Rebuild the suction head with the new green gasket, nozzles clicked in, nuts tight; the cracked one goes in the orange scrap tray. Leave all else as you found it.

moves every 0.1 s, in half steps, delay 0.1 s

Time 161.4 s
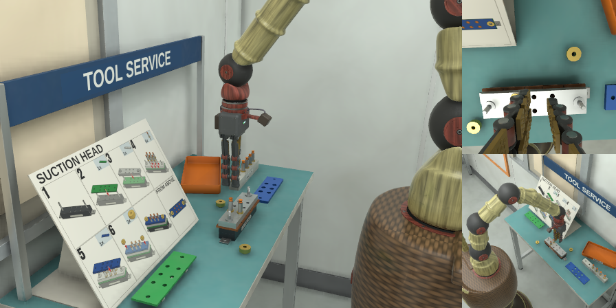C519 R499617534500600501535499594021e560472495

R498536476
R501534496
R504528501
R504518499
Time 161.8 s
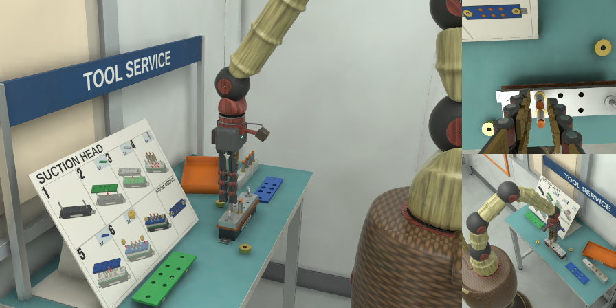C519 R498624527500600500534499594021e556474493

hold
R502498501
hold
hold
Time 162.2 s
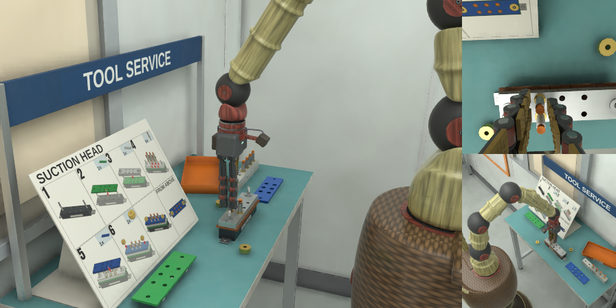C519 R498627526500600500534500594021e555476494

hold
hold
R501498503
R503498505
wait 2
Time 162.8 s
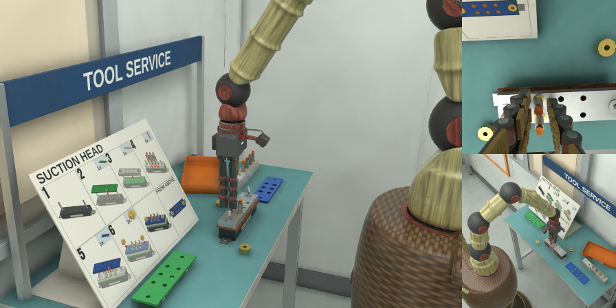C519 R498627527500600500534500594021e555476495

hold
R503496499500500500479
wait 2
R502498501
hold
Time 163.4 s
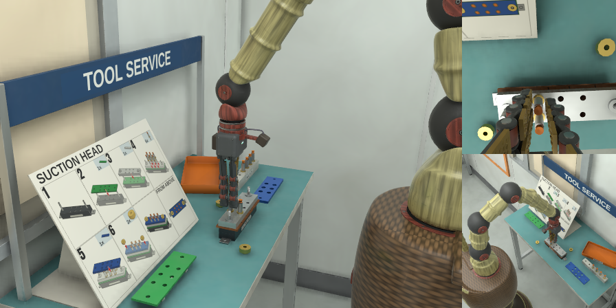C519 R498627527500600500534500594013e555476495

hold
hold
hold
hold
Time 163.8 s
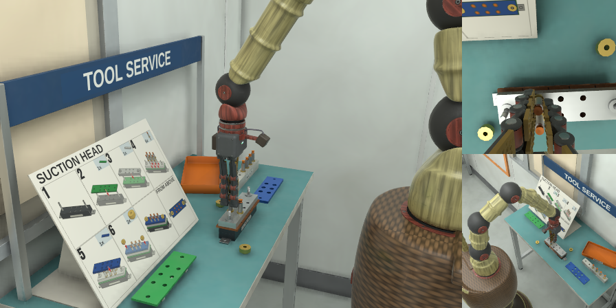C519 R498627527500600500535500594009e555476495

hold
R502492501
R502478501
R502460501
